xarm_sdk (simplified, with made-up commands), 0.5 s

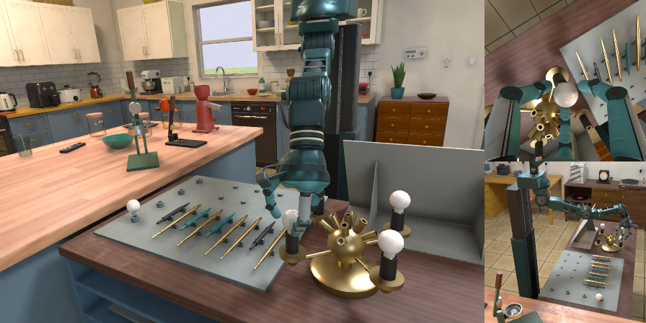R 675 134 172, -13 -23 -97, -83 -50 23, 49, tips 0 -33 152, 28 16 152, -29 17 153. Base. Camera 1201 335 481, -82 -48 -31, -49 87 -6
arm.set_servo_cartesian([675.5, 133.6, 171.7, 166.8, -7.2, -57.1])
arm.set_gripper_position(280)
arm.move_thumb(0.0, -32.6, 152.1)
arm.move_index(28.1, 16.2, 152.1)
arm.move_middle(-28.6, 16.5, 152.6)
base.move(0.0, 0.0, 0.0)

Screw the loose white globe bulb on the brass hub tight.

arm.set_servo_cartesian([674.1, 132.7, 171.2, 166.7, -7.4, 8.4])
arm.set_gripper_position(300)
arm.move_thumb(0.0, -34.2, 152.4)
arm.move_index(29.9, 17.3, 152.5)
arm.move_middle(-30.3, 17.4, 152.8)
